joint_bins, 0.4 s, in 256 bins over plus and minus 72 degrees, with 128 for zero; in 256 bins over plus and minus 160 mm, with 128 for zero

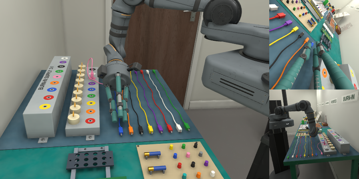R joints -18 -18 75 96 35 82 -105, 262 378 38, -81 40 -43, -39 18 90, 22. Torso joints 767. Base. Camera -219 686 415, 72 -54 -44, -57 -82 6

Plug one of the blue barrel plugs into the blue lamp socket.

126 127 133 128 134 124 125 43 128 128 128 128
